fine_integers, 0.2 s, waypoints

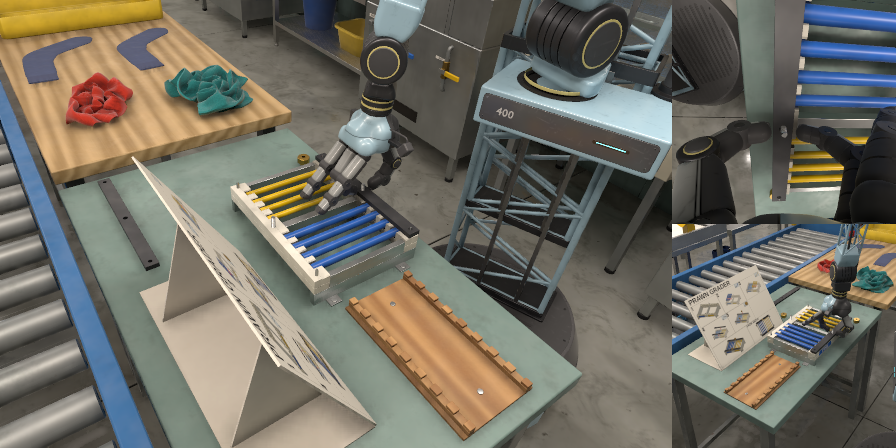R 407 -237 830, 7 -2 -100, 94 -33 7, 30, tips 0 -28 158, 30 122 160, 0 25 160, -30 118 163. Base. Camera 1130 180 1415, -65 -42 -63, -58 81 5
40689,-23661,82983,25129,17870,706,2961,0,-2774,15806,3034,12191,15953,0,2517,16031,-3034,11771,16316,0,0,0

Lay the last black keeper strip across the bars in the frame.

40688,-23663,83831,25149,17889,688,2895,0,-2772,15793,3034,12542,15653,0,2547,16012,-3034,12274,15813,86,0,0
